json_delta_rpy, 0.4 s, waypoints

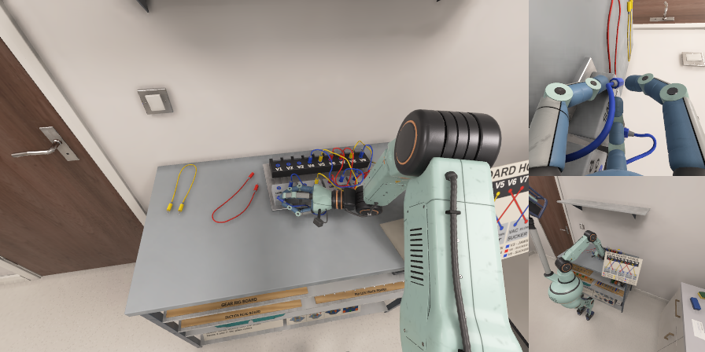R 502 84 916, 33 91 -26, 58 3 82, 23, tips 0 -20 147, 17 10 146, -17 9 147. Base. Camera 52 202 1523, 67 -7 -74, -10 -99 0

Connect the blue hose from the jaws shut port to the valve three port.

{"arm": {"position": {"x": -3.0, "y": 3.4, "z": -1.0}, "rotation": {"roll": 0.0, "pitch": 0.1, "yaw": 0.1}, "thumb": {"thumb_x": 0.0, "thumb_y": 0.1, "thumb_z": 0.0}, "index": {"index_x": 0.6, "index_y": -0.3, "index_z": 0.4}, "middle": {"middle_x": 0.1, "middle_y": -1.7, "middle_z": -0.3}}}
